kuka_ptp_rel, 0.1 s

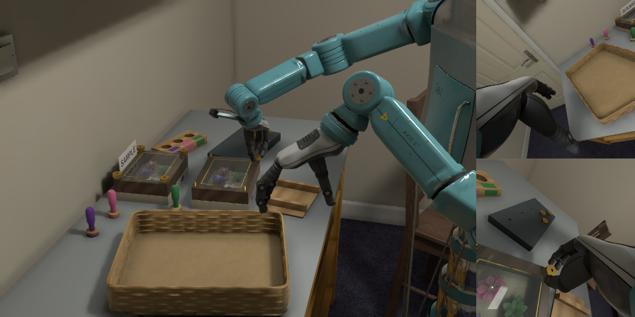R joints 64 34 -77 60 53 -106 152, 480 -390 863, 0 0 -100, -59 -81 0, 20, tips 14 29 124, 24 65 126, 7 64 125. L joints 44 43 -32 123 37 -98 45, 478 233 1056, 0 0 -100, -100 0 0, 96, tips 15 12 123, 21 -106 124, 4 -106 125. Torso joints 377. Base. Camera 646 1108 1547, -7 -91 -42, -100 8 -1

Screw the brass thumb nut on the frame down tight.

R: PTP_REL {A1 -0.08, A2 3.50, A3 -2.27, A4 7.29, A5 -4.07, A6 3.49, A7 -6.35}
R: GRIP(23.9)
R: SET_thumb({thumb_x 0.1, thumb_y -2.1, thumb_z -0.4})
R: SET_index({index_x 0.0, index_y 1.6, index_z -0.4})
R: SET_middle({middle_x 0.1, middle_y 1.2, middle_z -0.4})
